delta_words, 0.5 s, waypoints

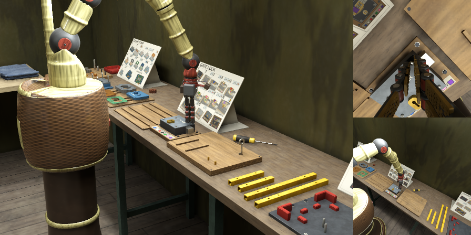R 60 723 2057, 0 100 0, -22 0 -98, 7. Base. Camera 801, 0 33 94, 100 1 0

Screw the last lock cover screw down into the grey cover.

R up 7 near 1 close 7 B500500500
